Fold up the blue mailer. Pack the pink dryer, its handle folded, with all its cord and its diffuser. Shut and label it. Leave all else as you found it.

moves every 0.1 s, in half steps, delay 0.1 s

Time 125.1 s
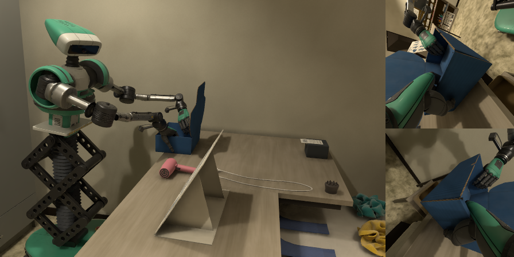C516 R477665720543588479521513597005t514536624i520556624m504556625r488555621l473554609e404600643 L498660788547587486524503597019t515459623i521424625m504426624r487428621l472424609e403611823

hold
L499502496498502501500r501500500
L500502498496502501500
L500502498495502503500
L502502499493502502500t504473486r500501500
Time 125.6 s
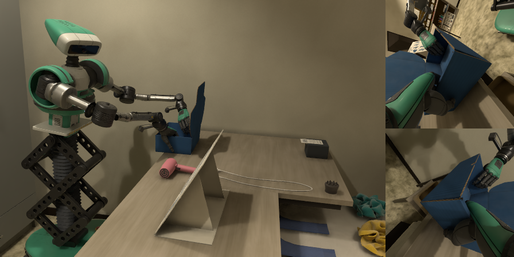C516 R477665720543588479521513597004t514536624i520556624m504556625r488555621l473554609e404600643 L498660788546587484524504597018t515458622i521424625m504426624r488427621l472424609e403611823

L502502500493504502500
L502500500494504500500
L502500500496504501500
L502500500496502501500
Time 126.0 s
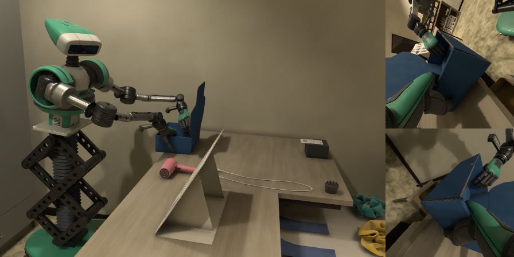C516 R477665720543588479521513597004t514536624i520556624m504556625r488555621l473554609e404600643 L498660789545587480526508596017t515457622i521423625m504425625r488427622l472424609e404611821

L502500500493502502500
L502500500493502502500
Lt504477487i500517496m500508497r500503499
L502500499498502501500
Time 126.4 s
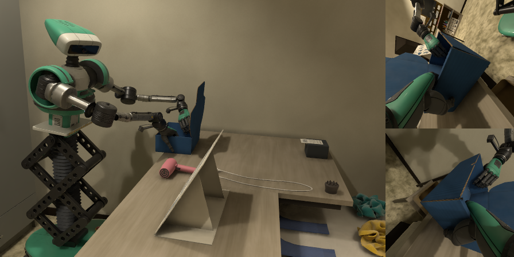C516 R477665720543588479521513597004t514536624i520556624m504556625r488555621l473554609e404600643 L498660789544587477527512596016t515455622i521424625m504425625r488427622l472424609e405611820

hold
Lt504478489m500508498r500504499
L500500498
hold
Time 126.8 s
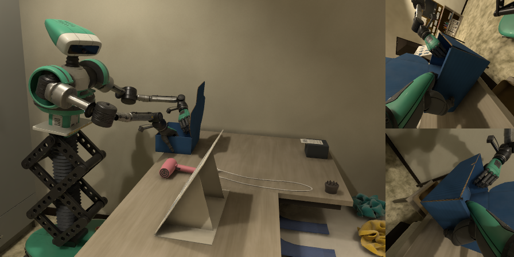C516 R477665720543588480521512597004t514536624i520556624m504556625r488555621l473554609e404600643 L498660789544587476528512595015t516455621i521425625m504426624r488427621l472424609e406611820

hold
L501500496504498499500t502484493i499510498m500505499r500502500
L501500494511494497500t501495498i500503499m500501499r500501500
L500500492515492498500t500501500i500499500m500499500r500499500l500499500
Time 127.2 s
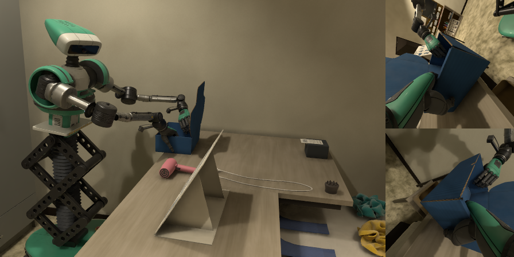C516 R477665720543588480521512597004t514536624i520556624m504556625r488555621l473554609e404600643 L498660789545587479527510596015t515456622i521425625m504426624r488428621l472424609e404611821

L498500491515492498500t500501500i500498500m500498500r500498500l500498500
L501500490515492498500t500501499i500497500m500497500r500497500l500497500
L501504490516490496500t500500499i500497500m500497500r500496500l500497500e485488519
L500504492517488496500t500508500i500494500m500493500r500493500l500495500
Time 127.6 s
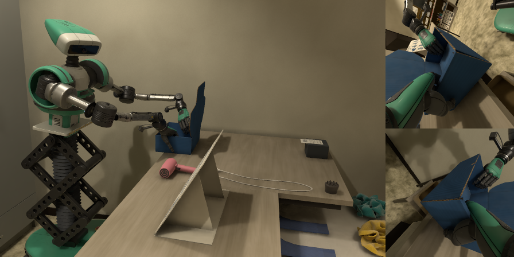C516 R477665720543588479521513597004t514536624i520556624m504556625r488555621l473554609e404600643 L498660788548587493520497598023t515462623i521422625m504424624r487425621l472421609e402610824

L500506494517488496500t500520501i500493500m500493501r500493500l501495500
L500506494519490497500t501525501i500496500m500496501r500496500
L501506494517490496500t500517501i500500501m500500501r500501500l501500500
L503504497511494497500t500507500i500503500m500503500r500503500l500503500
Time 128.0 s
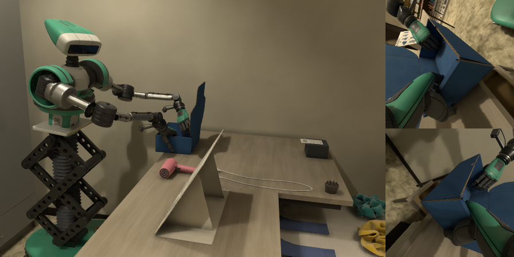C516 R477665720543588479521513597004t514536624i520556624m504556625r488555621l473554609e404600643 L497661787550586508512484598051t515484624i521417625m504418625r487420621l473416609e400608827

Li500504500m500504500
Lt500499501i500504500m500504500l500503500
Li500503500
hold
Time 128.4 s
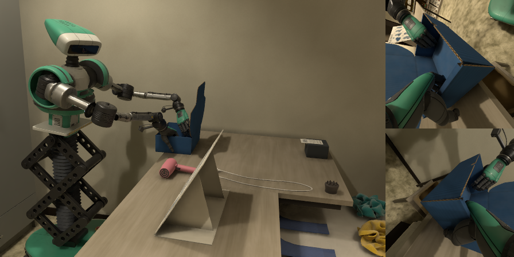C516 R477665720543588479521513597004t514536624i520556624m504556625r488555621l473554609e404600643 L497661787551585510511482598047t515484624i521421625m504422625r487422621l473420609e399608827

Lt500495500i500505500m500505500r500504500l500504500
L502504500
L503504503t500495500i500505500m500505500r500505500l500504500
L503504503t500495500i500501500m500505500r500504500l500504500
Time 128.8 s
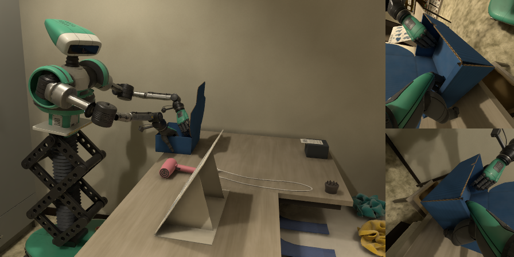C516 R477665720543588479521513597004t514536624i520556624m504556625r488555621l473554609e404600643 L497661787551585510511482598038t515480625i521425625m504427625r488426621l473424609e399608827

L503504503t500501500m500505500r500504500l500504500
L503504503500500502500t501489498i500507499m500503499r500505500l500505500
Lt502476493i499515497m500506498
Lt503465487i499520495m501510496
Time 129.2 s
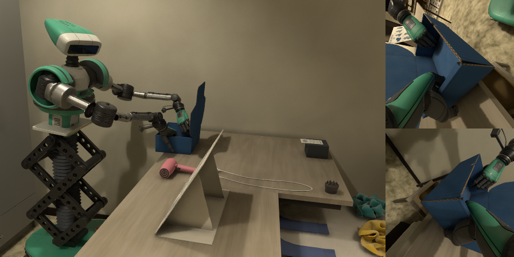C516 R477665720543588479521513597004t514536624i520556624m504556625r488555621l473554609e404600643 L497661787550586509512483598026t516470623i521427625m504429625r488431621l473429609e400608827

L503504503500500500500t502476490i499520494m501511496
Lt502480492i500523493m501515495r500504500l500503500
L502502500500500500500t501482493l500504500
Lt501481492i499520494r500504500l500505500
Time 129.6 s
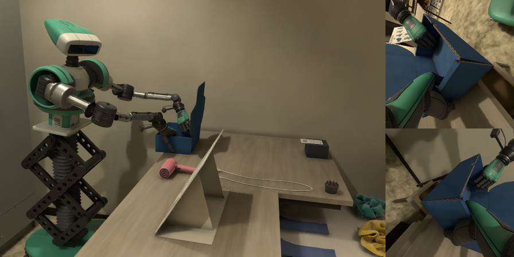C516 R477665720543588479521513597004t514536624i520556624m504556625r488555621l473554609e404600643 L497661788551586508512483598011t516462621i522435624m504435624r488435621l473432609e400608827

L502502500t501483493i499517495m500510497r500504500l500504500
L502502500498500500500t500489497i499510498m500506499r500504500l500504500
Lt501488496i500510497m500506499
Lt501489497i500509497m500505499
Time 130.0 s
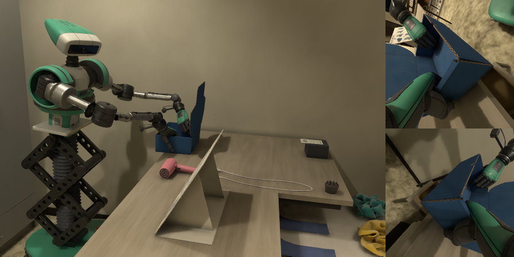C516 R477665720543588479521513597004t514536624i520556624m504556625r488555621l473554609e404600643 L497661788551586507512484598007t516461621i521439624m504439624r487438621l472437609e399608827

L502502499500502502500t501487496i500511497m500507498r500503500l500503500
hold
L504502501496502501500t501486495m500508498r500504500
L503502503491504502500t501482493i499513495m500508497r501504498
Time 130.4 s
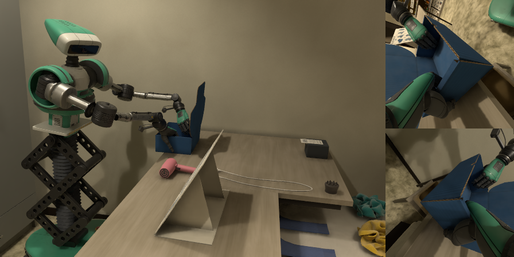C516 R477665720543588479521513597004t514536624i520556624m504556625r488555621l473554609e404600643 L497661788550586506513485598006t516462622i522440624m504440624r487440622l472440609e400608827

L503502503487508503500t501483493i499512495m500507497r501504498
L503502505483510504500t501482492r501505498
L505502505481510503500t502479490i499512495m501507496r500503499
L505500505481510503500t503476489i499514494m501508496r500504499
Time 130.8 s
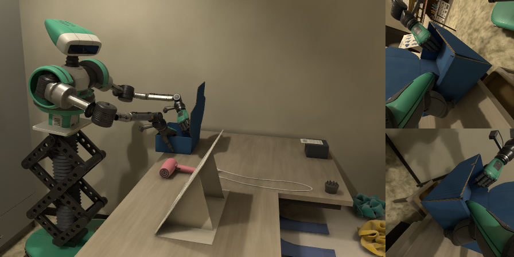C516 R477665720543588479521513597004t514536624i520556624m504556625r488555621l473554609e404600643 L497661788548587493520497598004t515460622i521441624m504441624r488441621l472440609e401610825

L503500503487508503500r500505498
L504500501493504502500t503476489i499517493m500511495l500503500
Ll501503499
Lr501506498
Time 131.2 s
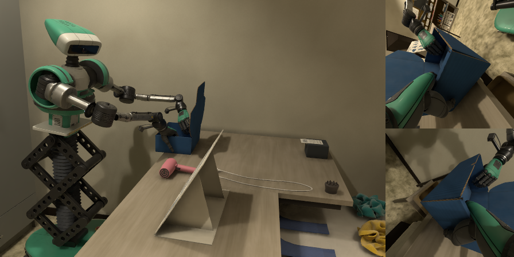C516 R477665720543588479521513597004t514536624i520556624m504556625r488555621l473554609e404600643 L498661788546587486524503597003t516460622i523442624m503441624r487441621l472441609e403611823

Ll501503499
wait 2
L502502500500498500500t501483493i497512495m501506497r500505498l500502500
L500504498502498500500t500490497i498508497m501504498r500504498
L500506498502496499500t500494499i498506498m501503499
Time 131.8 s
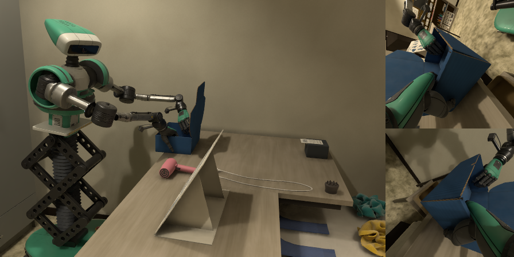C516 R477665720543588479521513597004t514536624i520556624m504556625r488555621l473554609e404600643 L497661788547588487523502597004t515461622i521442624m504441624r488441622l472441610e403611823

L500510498502496499500t500496499i500504499r500503498
L500514498502498500500t500497500i500502500r500502499
L502518500t501497499m500502499r500501499
L502522500t501498500i500501500l501500500
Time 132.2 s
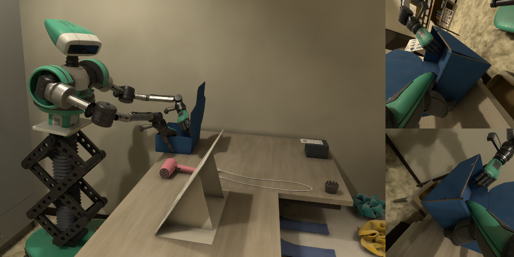C516 R477665720543588479521513597004t514536624i520556624m504556625r488555621l473554609e404600643 L497662787547587489522500598006t514463624i521442625m504442624r487442621l472442609e402611823

L502522500t502496499i500502500m500502500r500499500l501501500
L502522500
L501524502t502496499i500501499m500501500r500498501l500501500
L501528502i500501499
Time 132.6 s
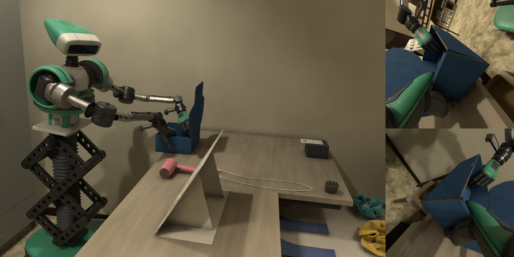C516 R477665720543588479521513597004t514536624i520556624m504556625r488555621l473554609e404600643 L497664787547587489522501598006t514464624i521442625m504442625r487441621l473443610e402612823

L501532502
L501536502t501496499m500501500l500501499
L501538502
L501542502
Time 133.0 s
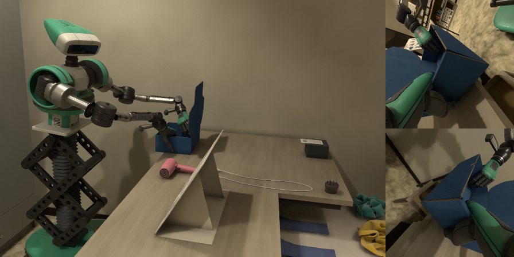C516 R477665720543588479521513597005t514536624i520556624m504556625r488555622l473554609e404600643 L497664787547588490521500598006t514464624i521442624m504442625r487440621l472443609e402612822

L501546502
L501550502l501500500
R506504501500500502500 L505506503500500500500
L505504503500502498500
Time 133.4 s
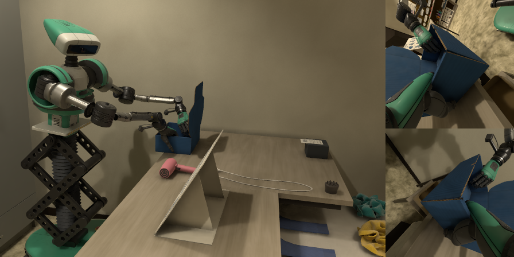C516 R477665720541589479521513597005t514537624i520557625m504556625r488555622l473554609e404600644 L497664787544589491520499598007t514464624i521442624m504442625r487440621l473442609e403612822

R508504502
L500506500
Lt500496499
hold
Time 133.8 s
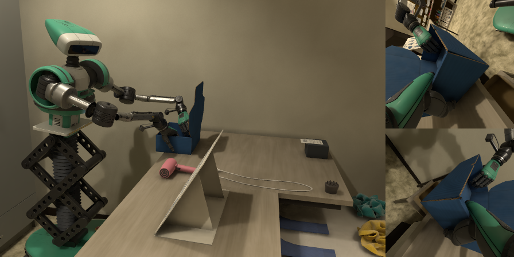C516 R478665721542588479521513597005t514536624i520557625m504556625r488555622l473554609e404600643 L498664787546588491521499598007t515464624i521442624m504442625r487440621l473442609e403612822

Rt503523491i500490496m500493497r500497499 L498508501t500490497i499504499m500503499r500501500
Rt505533483i500484493m500490495r500496498l500499500 Lt502478492i499510497m500506498r500502499
L498506500499500498500t504467484i499516494m500509496r500504499l500501500
R500504500t505533483r501496498 L498506500t504467483i499515493
R501502496l500499500 L499506496500500498500t504467483i499516493m501510495
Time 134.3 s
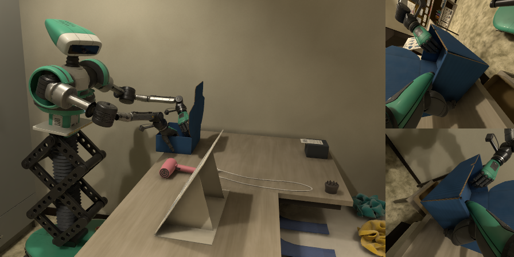C516 R478665721542588479521513597003t515537624i522556625m503556625r487555621l473554609e404599643 L498664788546588491520499598004t515462624i521444624m504443625r487442621l473443609e402612823

R504502485 L503504482r501503499l500502499
R508502469 L506504469
R509502455 L510504453
R511502449 L511504447499502498500
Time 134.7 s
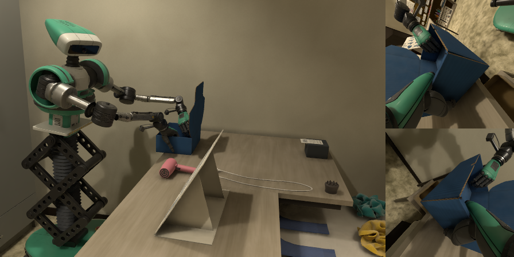C516 R478664717542588479521513597003t515538624i522556625m503556625r488555621l473553609e403599640 L498664784546588492520499598003t515462624i520444624m505443625r488443621l473443609e404612821

R512502445500502500500 L512504445
R511502455 L512504454
R507502473 L507504471
hold
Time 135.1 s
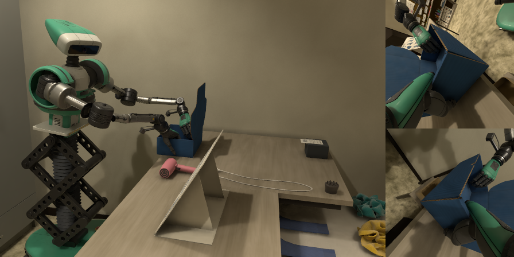C516 R480664707542588479521513597003t515538624i522556625m503556625r488555621l473553609e401599635 L501664774546588491521498598003t515462624i520444624m505443625r488443621l473443609e406614817

hold
Rt504532483i498483492
hold
Lt503468484l501501500 B503499500
B510498500
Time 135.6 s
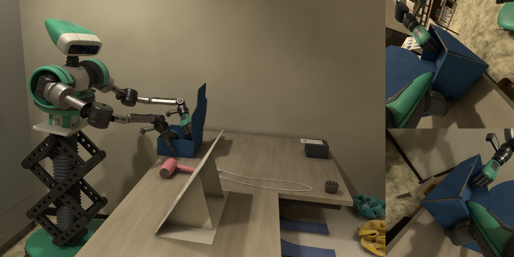C516 R480664707542588479521513597003t515538624i520556624m503556625r488555621l473553609e401599635 L501664774546588491521499598003t515462624i520444624m505443625r488443621l473443609e407614817

B519496499
B527495499
B532494499
B535493499
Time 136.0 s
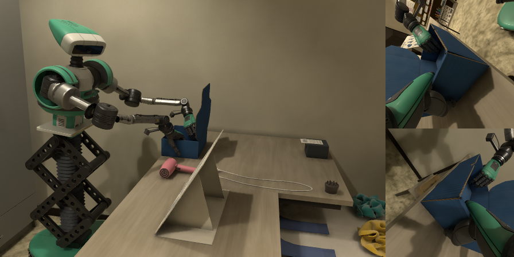C516 R489664702542588479522513597003t515537624i520556624m503556625r488555621l473553609e410599631 L510664769546588491521499598003t515462624i520444624m505443625r488443621l473443609e416614813

B536492499
B534493499
B530494499
B523495499
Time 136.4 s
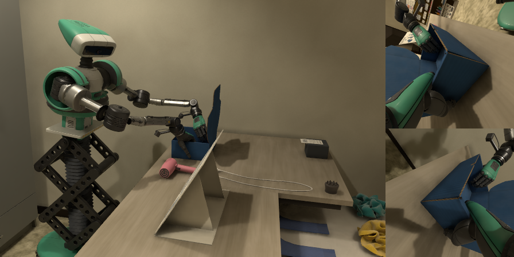C516 R502665696541589479522513597003t515537624i520556624m503556625r488555621l473553609e422599625 L523664763546588491522498598003t514462624i520444624m505443625r488443621l473443609e429614807

B516497499
Lt502468483
hold
R500502502
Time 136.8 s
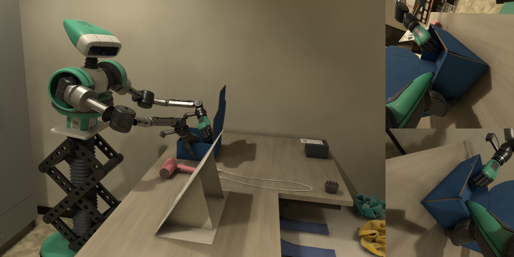C516 R506664694541588478522513597003t515537623i520556624m503556625r488555621l473553609e426599623 L527664761546588491522499598003t514462624i520444624m505443625r488443621l473443609e433614805

hold
Rt503532484m502489495r500497499
hold
hold
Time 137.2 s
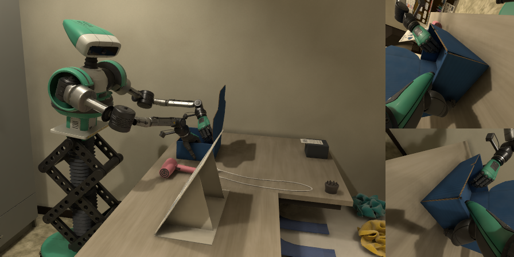C516 R506664694541588479522513597003t514537624i520556624m505556625r488555621l473553609e426599623 L527664761546588491522498598003t514462623i520444624m505443625r488443621l473443609e433614805

R500498500500500500500t502523490i500488495m500493496r500498499 L500498500500500500500t501476490i500512495m500507497r500502500
Rt500507498i500497499m499498499r500499500 Lt500493498i500503499m500502499r500501500l500501500
R502496500t500499500i500501500m499500500r500501500l500501500 L502496500t500501500i500499500m500499500r500499500l500499500
R500494500t500499500i499501500m500501500r500502500l500502500 Lt500501500i500499500r500498500l500498500
